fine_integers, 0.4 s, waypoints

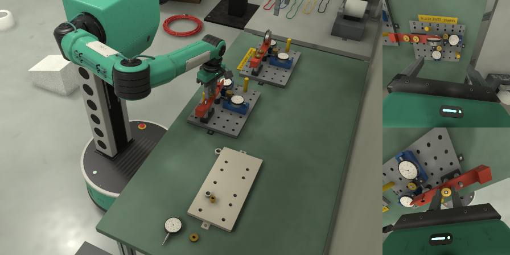R 499 -17 126, 0 0 -100, -18 -98 0, 25. L 551 502 272, 0 0 -100, 0 100 0, 110. Base. Camera 1019 -975 1028, -38 60 -71, 85 53 0
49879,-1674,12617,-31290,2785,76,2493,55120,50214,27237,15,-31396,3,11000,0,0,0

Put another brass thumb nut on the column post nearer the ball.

49871,-1688,12686,-27744,14772,75,1381,55125,50231,27233,24,-31412,-6,11000,70,29,-6
